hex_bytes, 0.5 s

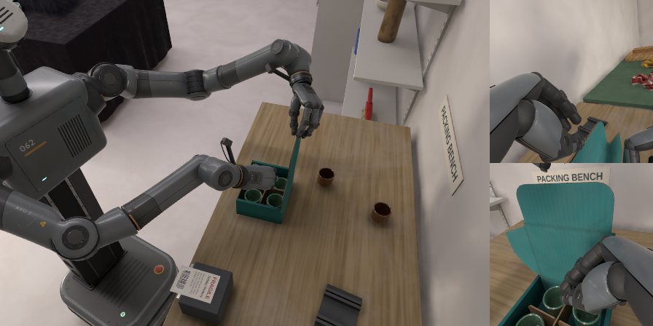R 59 769 692, 14 74 65, 98 -2 -19, 0, tips 16 42 124, 24 53 125, 6 52 124, -13 41 63. L 145 615 711, -21 82 -53, -50 38 78, 12, tips 16 -32 123, 25 -61 125, 6 -61 125, -13 -40 67. Base. Camera 941, 0 72 69, 100 0 0

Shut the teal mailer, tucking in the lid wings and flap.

7FE8657DF800800800FFF8008008008008008008008008008008008007DE80B86F800800800FFF8017AA8087F1865803800864802800800800800800800
